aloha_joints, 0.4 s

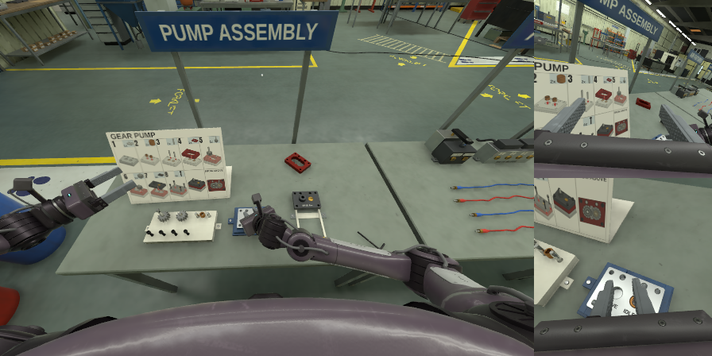R joints 26 32 -76 113 10 -57 -133, 444 48 72, 65 35 -67, 48 -88 0, 27. L joints -23 38 47 104 -65 31 -131, 457 393 281, 75 -66 -7, -63 -74 24, 110. Torso joints 850. Base. Camera 129 -1 675, 62 -3 -78, -4 -100 0
[-0.406, 0.671, 0.812, 1.819, -1.131, 0.543, -2.291, 1.00, 0.459, 0.556, -1.329, 1.966, 0.171, -0.999, -2.319, 0.24, 0.850, 0.000, 0.000, 0.000]

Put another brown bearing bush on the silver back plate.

[-0.405, 0.672, 0.813, 1.820, -1.131, 0.542, -2.289, 1.00, 0.464, 0.444, -1.145, 1.866, -0.297, -0.832, -2.274, 0.34, 0.849, 0.000, 0.000, 0.000]
